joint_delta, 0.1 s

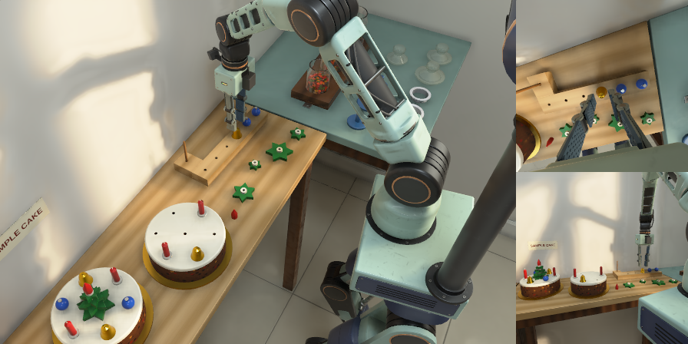R joints 7 35 -26 98 20 51 -28, 489 -225 88, 1 1 -100, -23 -97 -1, 31. Torso joints 390. Camera 130 708 1018, 20 -63 -75, -95 -31 1

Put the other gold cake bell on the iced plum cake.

R505513508512508476494500
